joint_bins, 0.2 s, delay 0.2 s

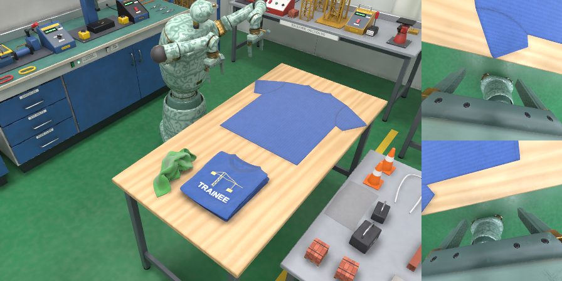R joints 147 48 -105 117 147 -107 101, 478 -201 996, 14 1 -99, 0 -100 -1, 110. L joints 148 48 -106 118 147 -107 100, 474 200 995, 13 0 -99, 0 -100 0, 110. Torso joints 163. Base. Camera 1625 -1569 2033, -50 58 -65, 76 65 -1

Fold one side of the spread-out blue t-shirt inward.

138 129 130 131 135 125 132 255 139 130 129 132 133 125 132 255 115 128 128 128
